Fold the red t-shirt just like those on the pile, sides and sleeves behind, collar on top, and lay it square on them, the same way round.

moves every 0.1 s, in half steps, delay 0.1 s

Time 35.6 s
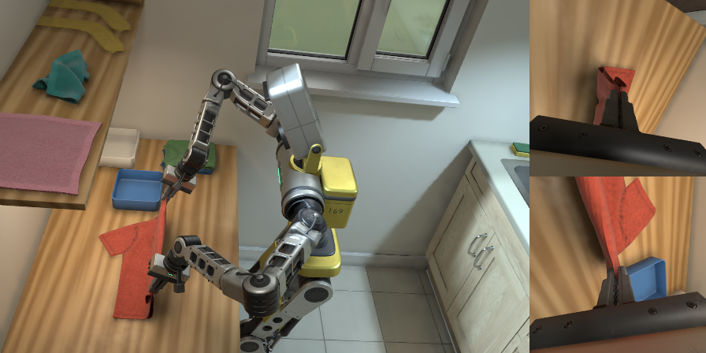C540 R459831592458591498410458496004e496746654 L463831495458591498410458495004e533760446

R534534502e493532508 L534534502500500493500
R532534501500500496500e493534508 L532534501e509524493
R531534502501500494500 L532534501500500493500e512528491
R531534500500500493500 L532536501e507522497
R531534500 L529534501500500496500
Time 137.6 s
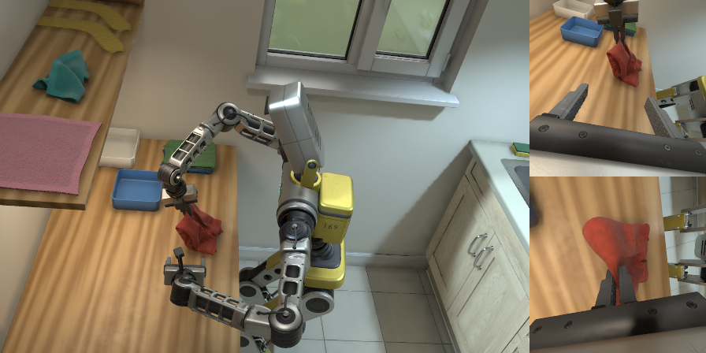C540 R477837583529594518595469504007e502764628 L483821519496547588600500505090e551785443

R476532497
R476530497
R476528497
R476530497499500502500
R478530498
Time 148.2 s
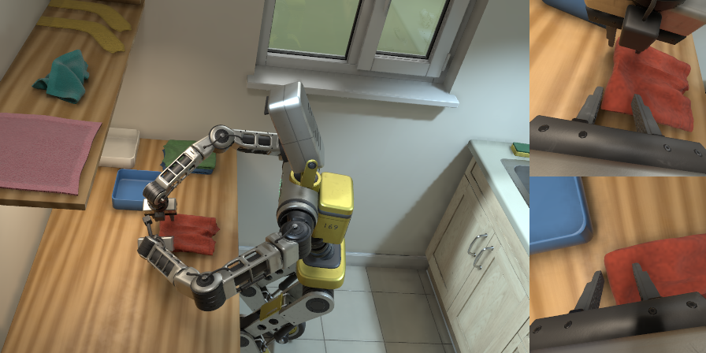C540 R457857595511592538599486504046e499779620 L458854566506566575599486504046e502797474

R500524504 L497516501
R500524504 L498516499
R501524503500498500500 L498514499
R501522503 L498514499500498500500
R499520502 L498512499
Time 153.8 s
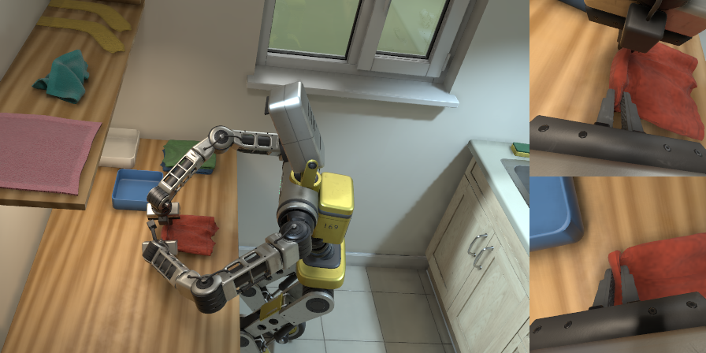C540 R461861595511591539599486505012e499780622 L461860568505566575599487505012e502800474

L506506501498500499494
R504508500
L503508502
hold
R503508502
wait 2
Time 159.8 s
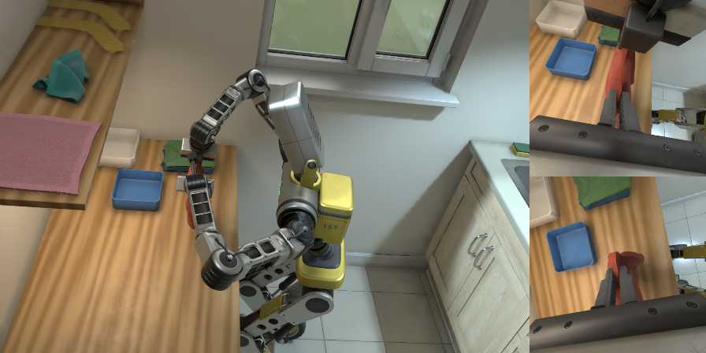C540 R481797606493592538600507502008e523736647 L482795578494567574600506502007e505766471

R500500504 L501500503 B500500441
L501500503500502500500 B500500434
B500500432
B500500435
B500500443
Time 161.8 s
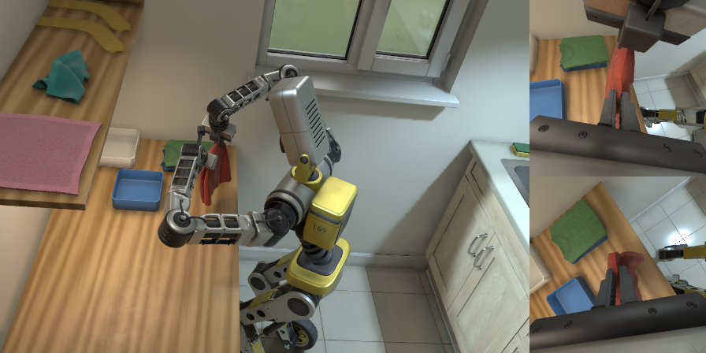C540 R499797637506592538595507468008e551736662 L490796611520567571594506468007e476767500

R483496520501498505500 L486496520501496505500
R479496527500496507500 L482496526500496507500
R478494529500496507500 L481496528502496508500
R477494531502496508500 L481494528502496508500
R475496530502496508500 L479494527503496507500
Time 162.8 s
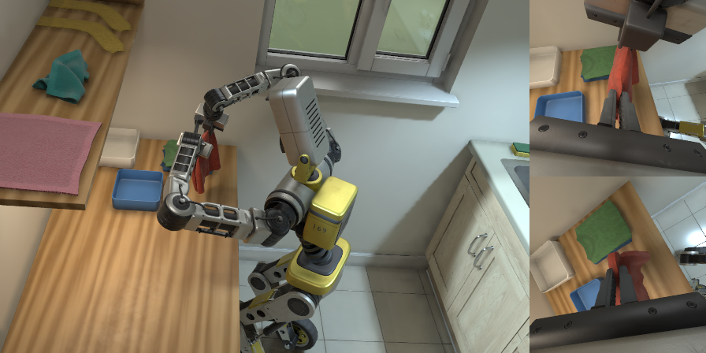C540 R486795652491591540595520477008e553738668 L480793625505567574595520476007e474762513

R471496536503494511500 L475496534504494509500
R469498535501494510500 L475498534501494510500
R469498535502496508500 L475498534501494510500e502484532
R469496535504496509500 L475498534503494511500e503484530
R469496535503494511500 L475496534504494509500e502488532
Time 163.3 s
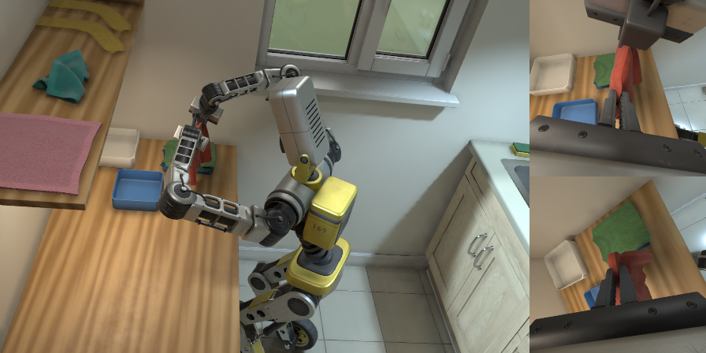C540 R479794661482589541594527481008e553740670 L474793634496565576594527481007e474760519

R468498537501494510500 L474498536503494511500
R467498539501494510500 L473498537503494511500
R467498536503494511500 L474500536503494511500
R467498536503494511500 L472500535502494508500
R467498536503494511500 L472498535502494508500
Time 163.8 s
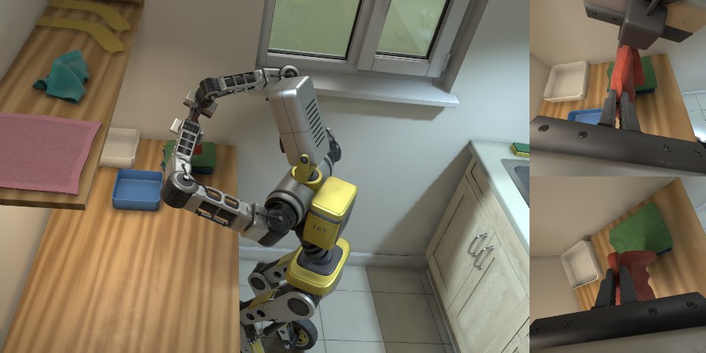C540 R470793672471586542592537487008e553744673 L466792644486563577592537487007e474757530

R466498538503494511500 L474498536503492511500
R467498536503492511500 L474500536502492513500
R467500536500492512500 L474500536502492513500
R466500538500494512500 L473500537502492513500
R467502536500494512500 L473500537500492512500
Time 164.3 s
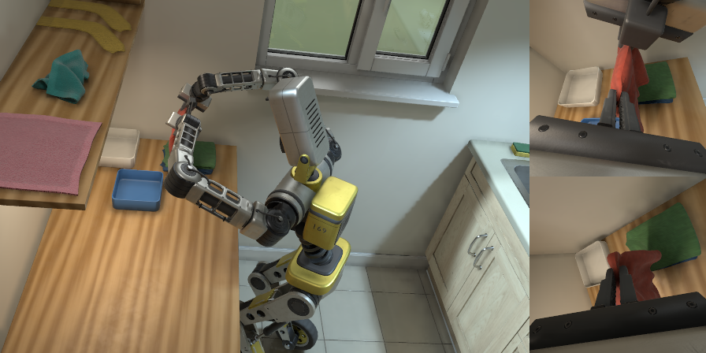C540 R460793682460583540589546493008e552748676 L459792654474559576588547494007e476756540

R468502534502492513500 L474502536500492512500
R468502537501492514500 L474504536500494512500
R468502537500492512500e499512506 L475504534502494513500
R468502534500494512500 L475504534502492513500
R466504529500494512500 L476504532500492512500
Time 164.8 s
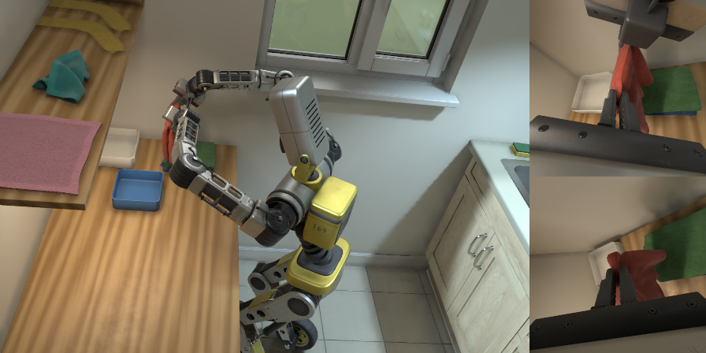C540 R452794691449578537583555499008e551752678 L452793663463556574583556499007e478757551

R469506528500494512500 L477504531501494510500
R469504528503492511500 L476504528501494510500
R471504525503492511500 L476504525500494512500
R471506522500494512500 L476506521500494512500e515502530
R472506520500496512500 L477508519500494512500
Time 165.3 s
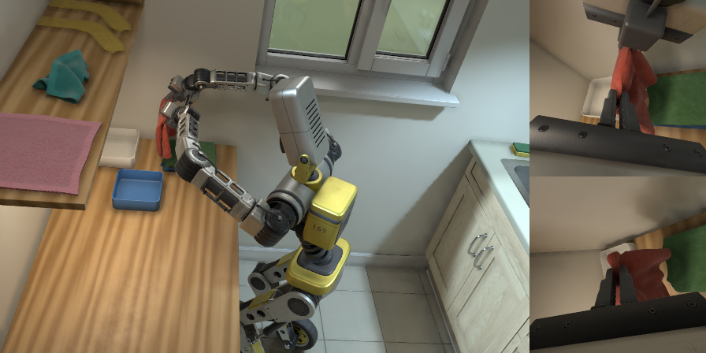C540 R444796698440572534577563504008e549758679 L446795670454552572577563504007e481759560

R472510516500496512500 L476508516500494512500
R473512514499496513500 L477514514500496512500
R474516512499496513500 L477516512500498512500
R477514512499498513500 L479516511500498512500
R484510507 L487510506
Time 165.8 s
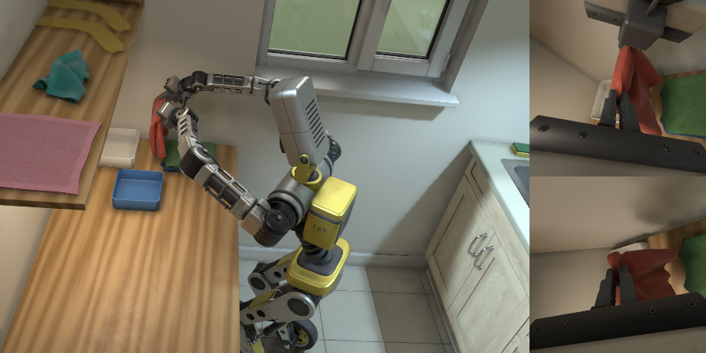C540 R437799702432566532571570506008e547762680 L440798674447548570571570506007e483762565

hold
R500500500500498500500
hold
hold
hold
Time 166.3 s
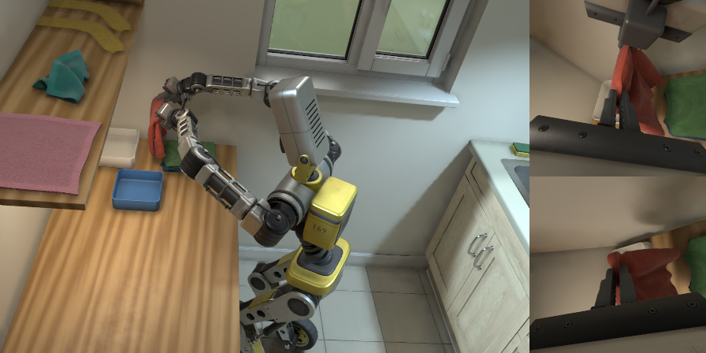C540 R436800702430565531569572506008e546764680 L439799675446547570569572506007e484763566

hold
hold
hold
hold
hold
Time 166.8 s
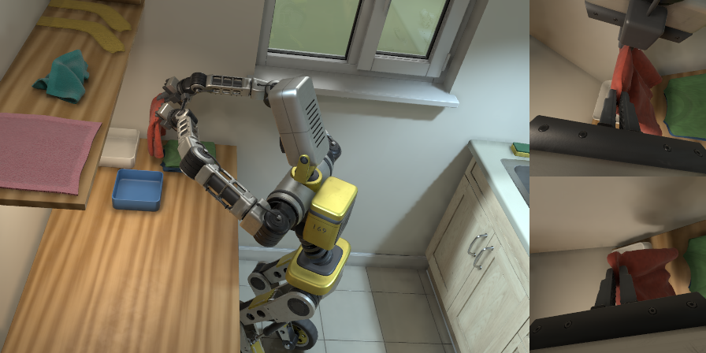C540 R436800702430565531569572506008e546764680 L439799674446547570569572506007e484763566

hold
hold
hold
hold
hold
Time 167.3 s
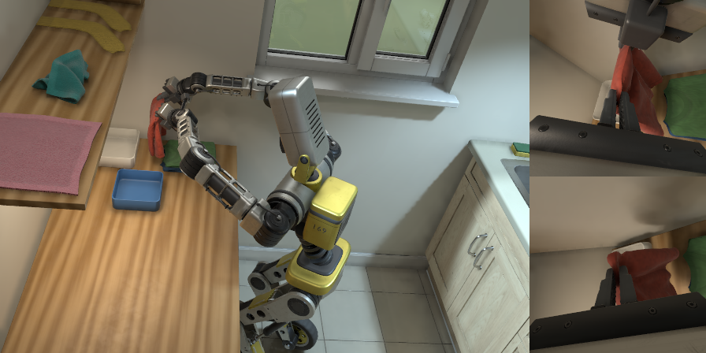C540 R436800702430565531569572506008e546764680 L439799674446547570569572506007e484763566

hold
hold
hold
hold
hold
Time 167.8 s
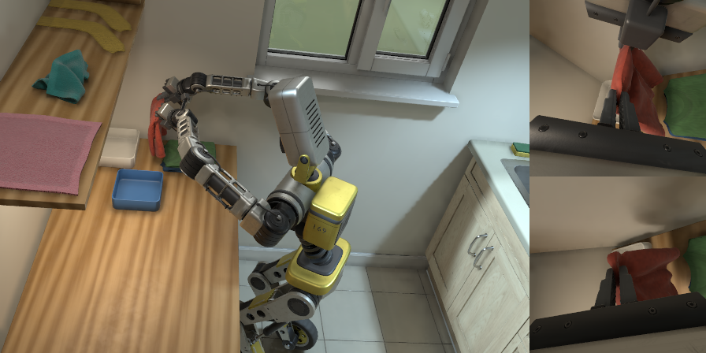C540 R436800702430565531569572506008e546764680 L439799674446547570569572506007e484763566

hold
hold
R502508501500502500500 L499508502499500502500
R501518503 L500518504499502502500
R501524505500504500500 L500526504
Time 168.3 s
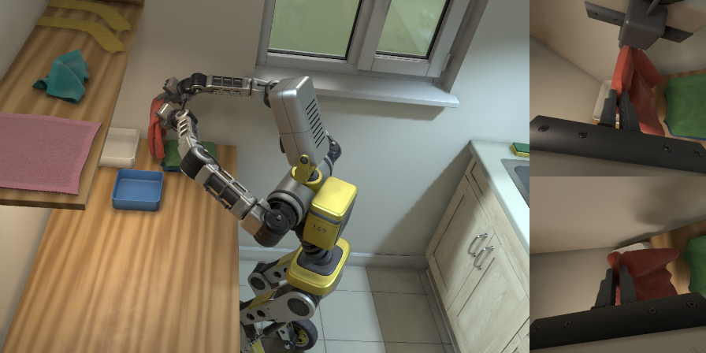C540 R436802702431565532570572506008e546765680 L439800675446547570569572506007e484764567

R503524507 L500526504500504500500
R507524504499504502500 L500524504
R509526505499504502500 L500524504500504500500
R507526504500504500500 L502528504
R508526502 L503528502499502502500
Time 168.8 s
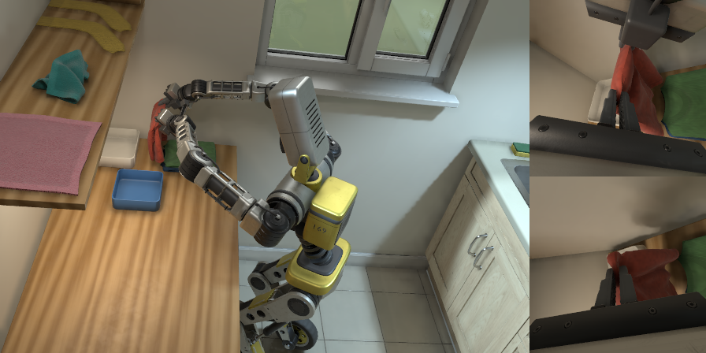C540 R438808704432565534569572503008e547766681 L439807676448547572569572503007e483768568

R513526501 L510528503
R519526504 L517528503500502500500
R519524504500502500500 L521524503
R521522501 L521522501
R525520501 L525520501
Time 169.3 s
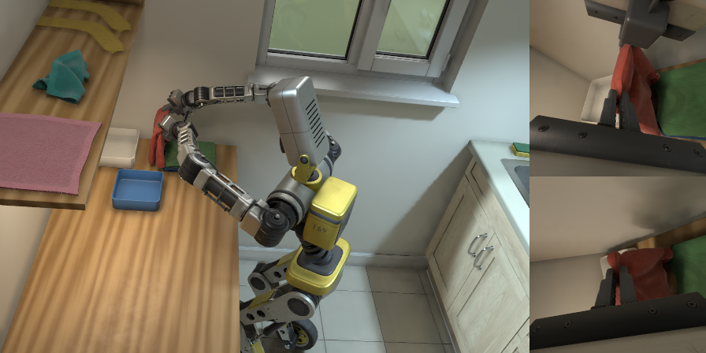C540 R442815704432565535570572502008e550767684 L443814677449547572569572502007e482771568

R527518502e522492513 L527518502
R529516501 L529516501
R528516500 L528518500
R529516501 L528518500
R528518500 L529518501
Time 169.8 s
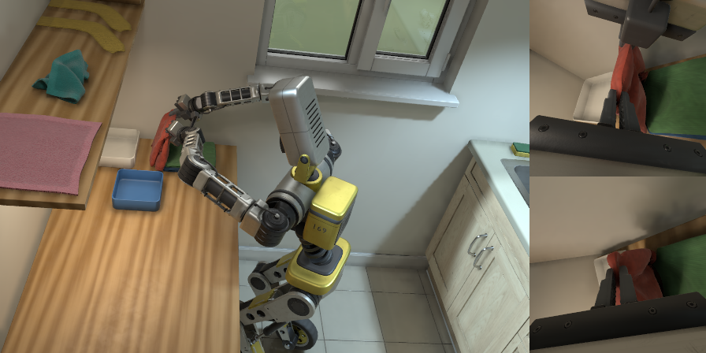C540 R449820705432565535570572502008e557767688 L450819677449547572569572503007e482773568

R528518500 L529518501
R527520502 L527520502
R527520502 L525520501
R525520501e525522517 L525520501
R525518501 L525518501
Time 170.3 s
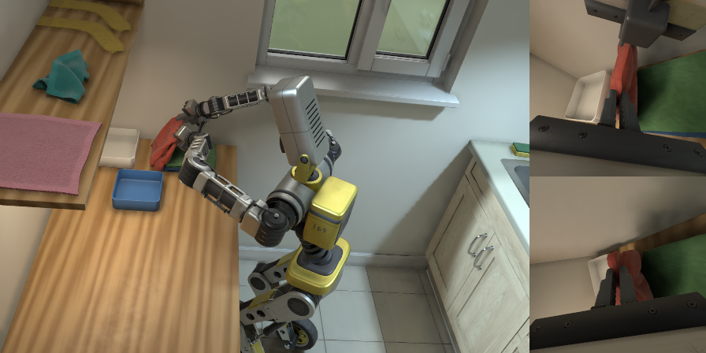C540 R457825705432565535570572502008e563769692 L458824677449547572569572503007e482776569

R525520501 L525518501e505504508
R523518500 L523518500
R522518502 L523518500
R521518501 L522520502
R521518501 L522518502
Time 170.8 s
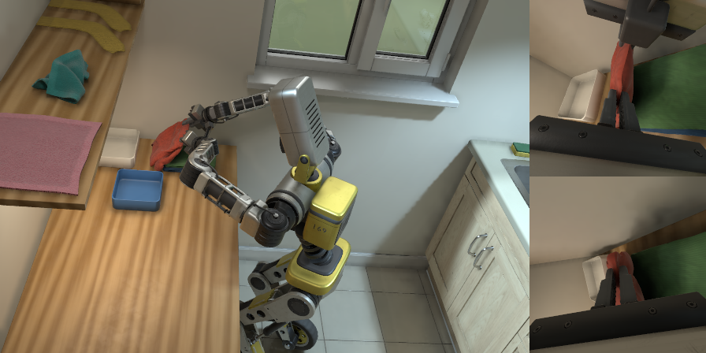C540 R463830705432565535570572502008e568772695 L464829678449547572569572503007e483778571

R521518501 L519518500
R521516501 L519516500
R519516500 L518516501
R514514499 L516514500
R509508501 L509508501
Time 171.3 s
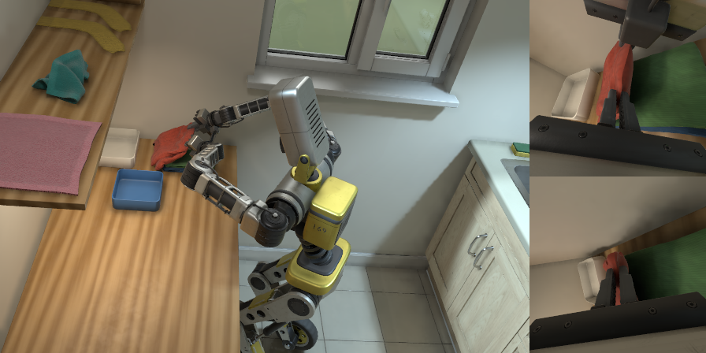C540 R468834706432565535570572502008e572775697 L469834678449547572569572503007e484781573

hold
R500500500
L500500500
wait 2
R506504501 L507504500
R511510502 L512510500
R515514502 L516514500
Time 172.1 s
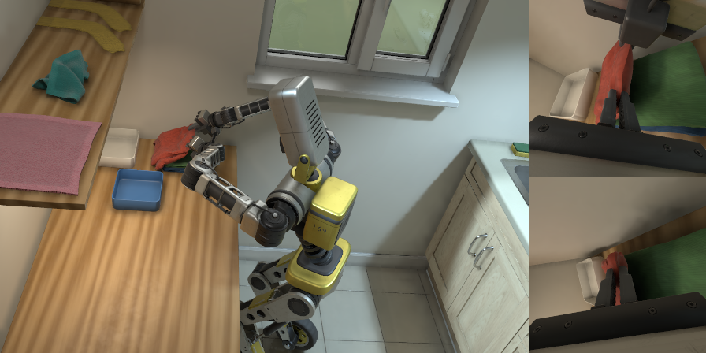C540 R469835706432565535570572502008e574775697 L470834678449547572569572503007e484782573

R518514501 L518514501
R518514501501500498500 L521514501501500498500
R520516502 L521516501
R521516501 L519516500
R521516501e517518506 L521516501499500497500
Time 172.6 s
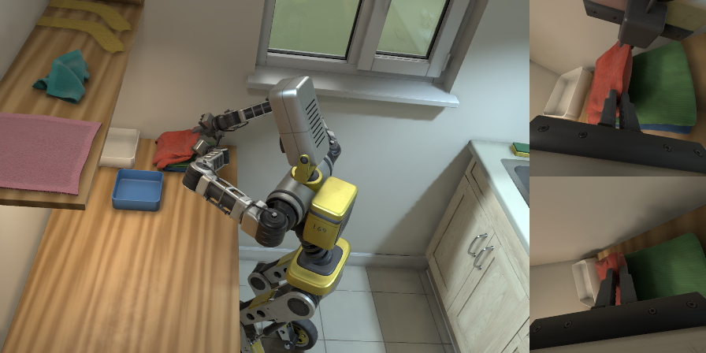C540 R473838706433565535570571503008e576777698 L474838678449547572570571503007e485785574

R521516501499498497500e522518506 L522516502
R521518501e520518505 L522518502499500497500
R521518501499500497500 L521518501499500497500
R521516501 L521516501
R522514502502500497500 L521516501501500498500
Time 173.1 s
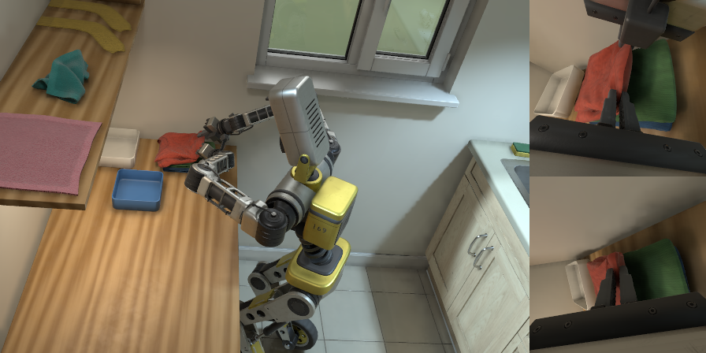C540 R479843706434567535572570503008e582781700 L480843679450548572572570503007e487788576

R522516502500500496500 L521516501500500496500
R519514500 L521514501
R518512501499500497500 L519512500e508502510
R518512501 L518512501501500498500
R516510500501500498500 L515510502
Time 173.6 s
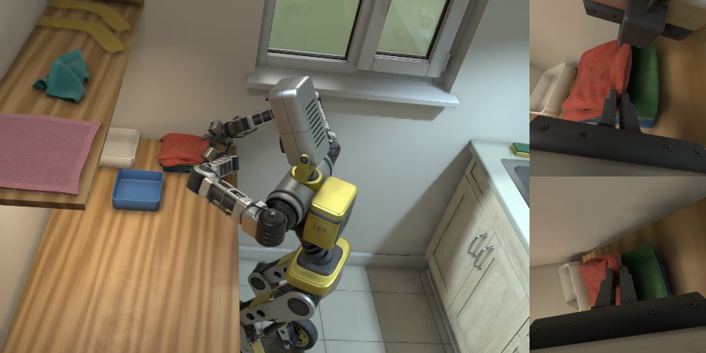C540 R484847707436568535573568503008e585782700 L485846679451549572573568503007e488790578

hold
L503502499
R500500500
hold
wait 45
R499498502500500500506 L500498500498500499507
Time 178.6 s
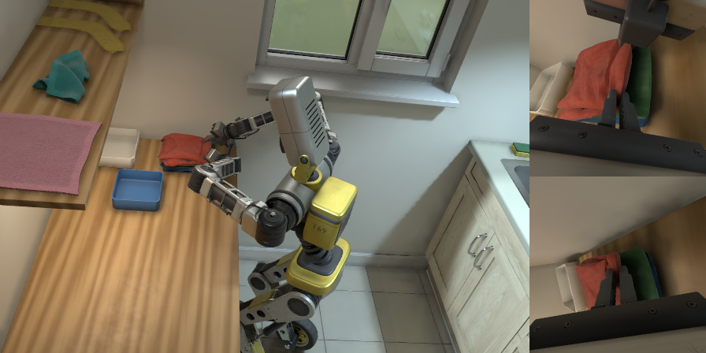C540 R486848707436569535574567503008e587783701 L487848679452549573574568503007e489791579

R497498501500500500514 L497496501498500499515
R496496500 L496496500
L496498500
R503498499 L503498499
R509500501 L509500501
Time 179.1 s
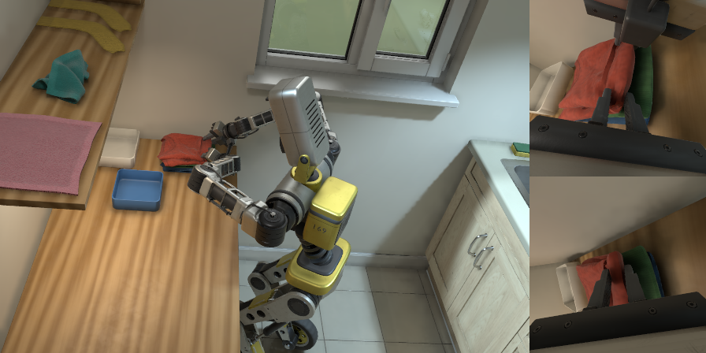C540 R486848707436569535574567503022e586783701 L487847679452550572574567503022e489790578

R516500500 L518500501
R521500501500500500503 L521500501500500500503
R525500501499500497500 L523498500501500498500
R525498501500500496500e521490501 L525498501500500496500
R525498501500500496500 L527498502500500496497
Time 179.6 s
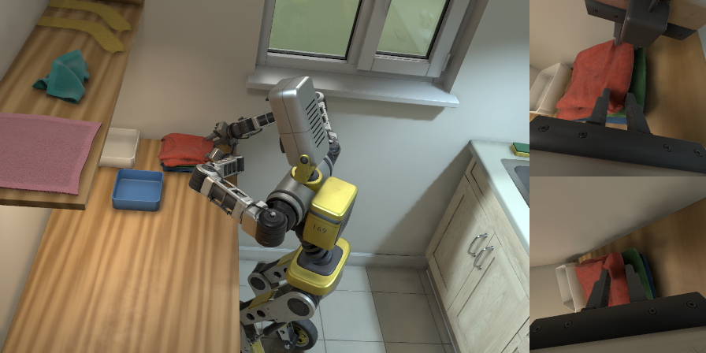C540 R491847707437569535575566503025e591782701 L492847679453550572575567503025e490790580

R527496502500500496500 L528496500500500496500
R528496500500500493500 L528494500500500493500
R526490499501500491500 L526490499501500491500
R524484498500500488500 L525486497502500489500
R524480498499500486500 L522480495501500487500
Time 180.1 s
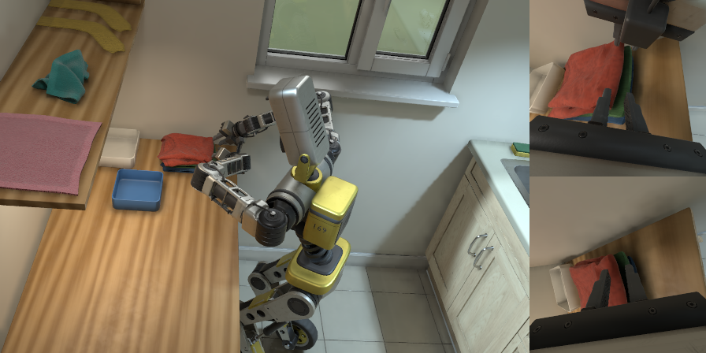C540 R498846707441573535579562504025e597781701 L499845679456553573579562503022e491790580

R518472497500500484500 L517472494500500484503
R514466497501500482500 L515464495501500482500
R508460495501500482500 L510460492500500481500
R501456494500500481500e479468497 L502456489500500481500
R494454494501500479500e482476499 L495456490500500481500e479470476
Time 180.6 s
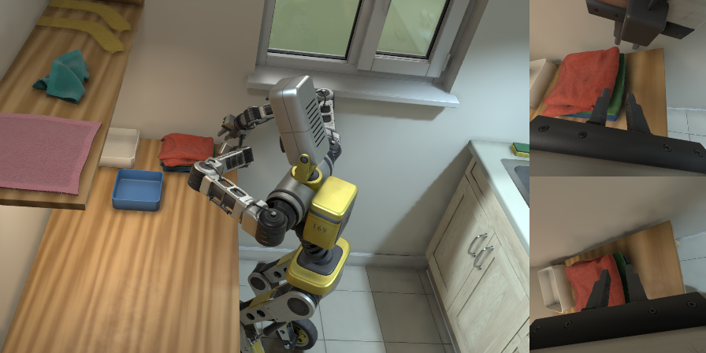C540 R502837706453581536587549504025e595775700 L503836677464559573587549504025e487785576

R490456494502500480500e461468495 L489458491501500482500e483472474
R485464493501500482500 L486462492501500482500
R484470495501500487500 L486470492500500484500
R490482497499502490500 L489480496502500489500
R494486499500502493500 L494486499500500496500
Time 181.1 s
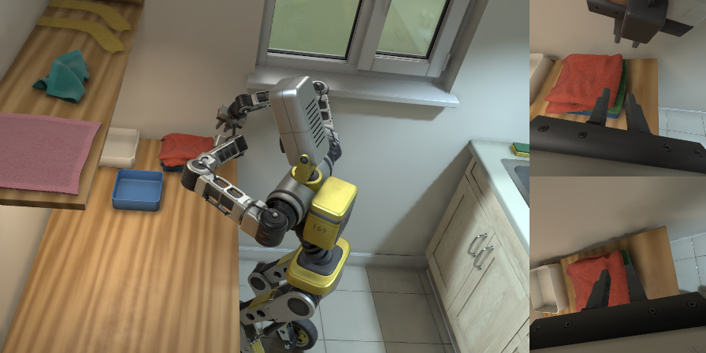C540 R499828704465586536593536505025e588770699 L500827675473563573594535504025e483780571

L498494499499500497500
L498498499
hold
R500500500
R500500500500500500504 L497500498500500500504
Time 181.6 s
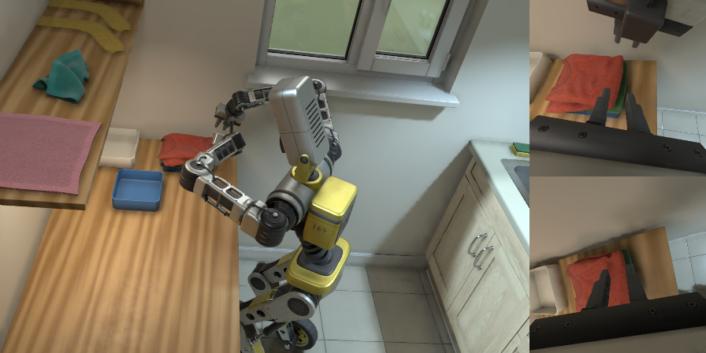C540 R498826704468588537594533504025e585768698 L499825675475563573594533504025e482779570

R504498498 L481498493502500497500
R508496495500498500505 L466496487504500493504
R509492493 L455496482503500490500
R509492493500500500505 L451494480504502489505
R509494493 L447494480504502489500
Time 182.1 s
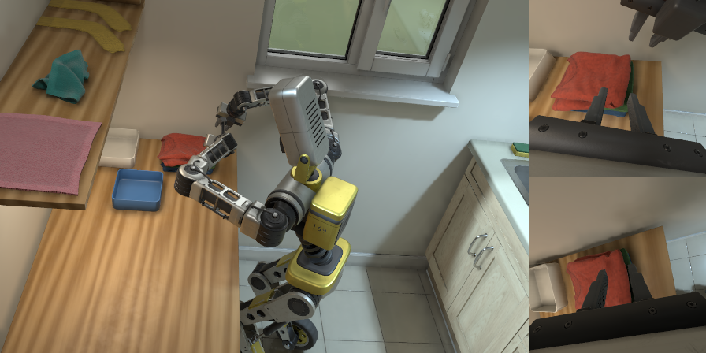C540 R500824703468588536594533504038e587768699 L491824671479563575596527505038e478780562

R510494492498500499506 L445494479504500489506e479498457
R511494493 L443494478504500489500
R511492493499500502505 L442492477505500487506
R512492491 L438492475505500487500
R512492491498498499506 L438492475505500487505
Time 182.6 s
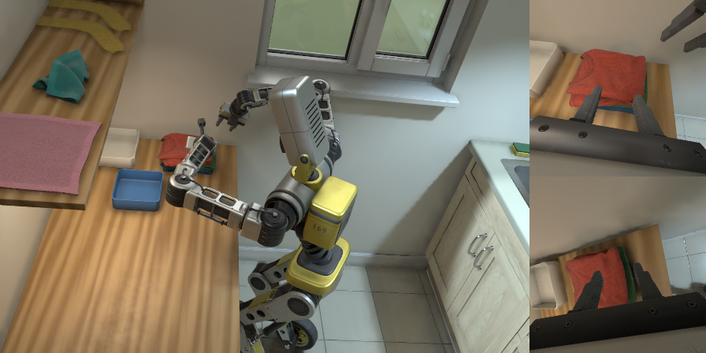C540 R503823701468588536594533504049e590768699 L475822665486561578599515505050e472781551

R512492491498498499500 L438494475505500487500
R511492490498500499506 L437494476505500487506
R511492490 L436492475505500487500
R511492493500500500505 L437492476505500487506
R511492493 L440492476504502489500
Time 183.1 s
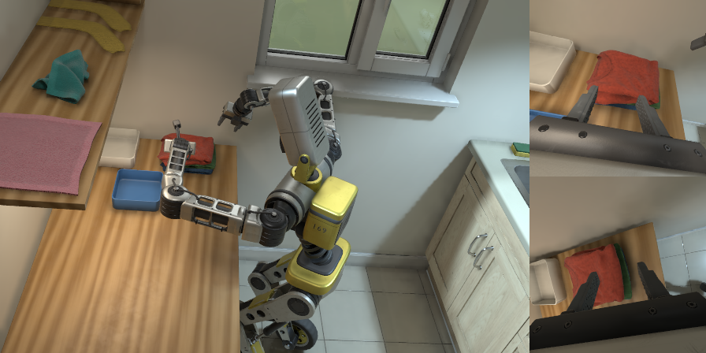C540 R506820699468588535594533504066e593768699 L458820658494558581600503506067e470785542

R511492493497498501506 L442492477504502489505
R511494490 L442492477506500490500
R511494493500500500504 L443494478506500490504
R510494492500500500500 L448494478504500489500
R509494493498500499504 L451494480504500489504
